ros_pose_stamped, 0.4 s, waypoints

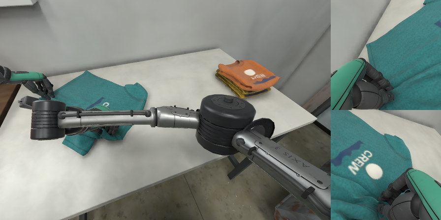R 461 182 22, 5 11 -99, 88 -47 0, 0, tips 16 37 125, 22 52 126, 4 51 125, -12 47 121, -28 49 109. L 645 446 21, -1 -9 -100, -86 51 -4, 0, tips 15 -40 126, 20 -55 127, 4 -51 126, -13 -47 122, -28 -49 109. Base. Head -4 36. Camera 175 -6 424, 67 -6 -74, -7 -100 1
right_pose: {position: {x: 0.4608, y: 0.1820, z: 0.0217}, orientation: {x: -0.856, y: -0.514, z: -0.051, w: 0.032}}
right_gripper: {position: 0.0000}
right_thumb: {thumb_x: 0.0163, thumb_y: 0.0372, thumb_z: 0.1248}
right_index: {index_x: 0.0220, index_y: 0.0519, index_z: 0.1262}
right_middle: {middle_x: 0.0043, middle_y: 0.0508, middle_z: 0.1247}
right_ring: {ring_x: -0.0123, ring_y: 0.0469, ring_z: 0.1214}
right_little: {little_x: -0.0279, little_y: 0.0487, little_z: 0.1092}
left_pose: {position: {x: 0.6447, y: 0.4458, z: 0.0214}, orientation: {x: 0.492, y: -0.869, z: 0.036, w: 0.028}}
left_gripper: {position: 0.0000}
left_thumb: {thumb_x: 0.0153, thumb_y: -0.0403, thumb_z: 0.1256}
left_index: {index_x: 0.0203, index_y: -0.0548, index_z: 0.1267}
left_middle: {middle_x: 0.0041, middle_y: -0.0513, middle_z: 0.1263}
left_ring: {ring_x: -0.0128, ring_y: -0.0469, ring_z: 0.1216}
left_little: {little_x: -0.0279, little_y: -0.0486, little_z: 0.1093}
base: {forward: 0.0000, left: 0.0000, turn_left: 0.000}
head: {pan: -0.068, tilt: 0.630}

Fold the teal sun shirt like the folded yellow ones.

right_pose: {position: {x: 0.4652, y: 0.1787, z: 0.0442}, orientation: {x: -0.857, y: -0.513, z: -0.051, w: 0.030}}
right_gripper: {position: 0.0004}
right_thumb: {thumb_x: 0.0176, thumb_y: 0.0602, thumb_z: 0.1153}
right_index: {index_x: 0.0200, index_y: 0.0387, index_z: 0.1210}
right_middle: {middle_x: 0.0046, middle_y: 0.0458, middle_z: 0.1223}
right_ring: {ring_x: -0.0122, ring_y: 0.0467, ring_z: 0.1214}
right_little: {little_x: -0.0279, little_y: 0.0487, little_z: 0.1093}
left_pose: {position: {x: 0.6480, y: 0.4449, z: 0.0445}, orientation: {x: 0.453, y: -0.890, z: 0.043, w: 0.034}}
left_thumb: {thumb_x: 0.0172, thumb_y: -0.0649, thumb_z: 0.1160}
left_index: {index_x: 0.0199, index_y: -0.0409, index_z: 0.1209}
left_middle: {middle_x: 0.0046, middle_y: -0.0441, middle_z: 0.1228}
left_little: {little_x: -0.0278, little_y: -0.0485, little_z: 0.1093}
base: {forward: 0.0001, left: 0.0001, turn_left: 0.000}
head: {pan: -0.073, tilt: 0.641}
